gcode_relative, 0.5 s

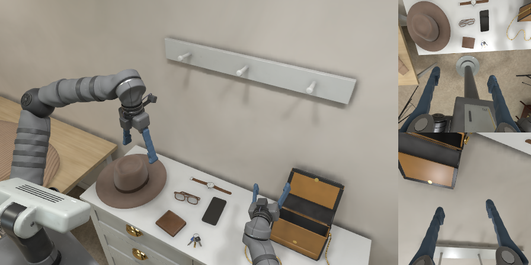R 756 -207 295, 93 33 -14, -36 85 -38, 109. L 425 143 506, 0 0 -100, 0 -100 0, 124. Camera -10 -525 1201, 58 52 -63, 67 -74 0

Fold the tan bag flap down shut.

T1 G91 G1 X31.6 Y-5.0 Z-34.1 A0.3 B3.8 C-22.1 S108.5
